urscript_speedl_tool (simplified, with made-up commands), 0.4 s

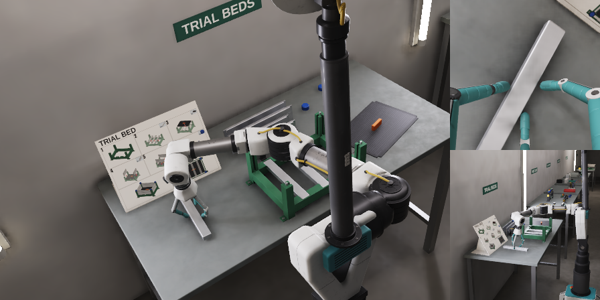R -306 1341 1203, 2 97 23, 90 -12 42, 55, tips 0 -34 200, 30 17 199, -30 17 199. Base. Camera 1368, -9 66 75, 99 14 0

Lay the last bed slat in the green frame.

speedl(in_tool([0.000, 0.000, 0.003, 0.00, 0.00, 0.00]), a=5)
rq_move(208)
set_thumb([0.000, 0.019, -0.006])
set_index([-0.023, -0.014, -0.006])
set_middle([0.021, -0.013, -0.006])
set_base([0.000, 0.000, 0.000])
